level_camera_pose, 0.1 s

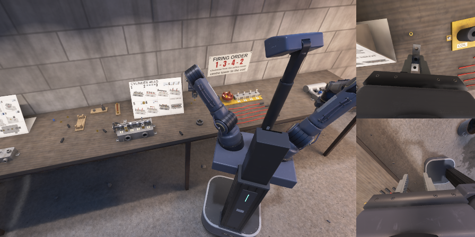R 929 852 937, 0 100 0, -28 0 -96, 40. L 122 894 1247, 2 98 21, 100 -1 -5, 19. Base. Camera 1037, -1 68 73, 100 2 0
R732713484500600500472500404040 L530724562502598521600499495019 B500500500

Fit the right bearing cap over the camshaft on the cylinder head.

L518722552501598521600499500000
